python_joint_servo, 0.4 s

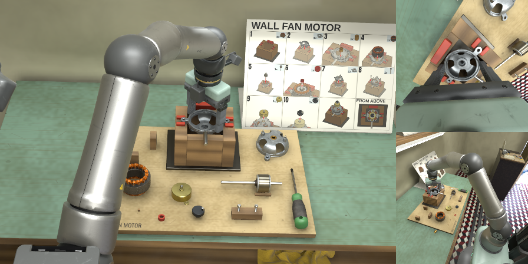R joints 17 37 -11 84 7 61 16, 575 -237 131, 0 1 -100, -71 -71 0, 86. Torso joints 467. Base. Camera -701 -164 1191, 76 -3 -65, -1 -100 4
arm.servo_j([0.296, 0.639, -0.184, 1.462, 0.130, 1.057, 0.275])
arm.gripper.move(0.086)
torso.move(0.467)
base.move(0.000, 0.000, 0.000)

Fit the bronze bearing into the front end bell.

arm.servo_j([0.296, 0.632, -0.184, 1.458, 0.128, 1.067, 0.275])
arm.gripper.move(0.101)
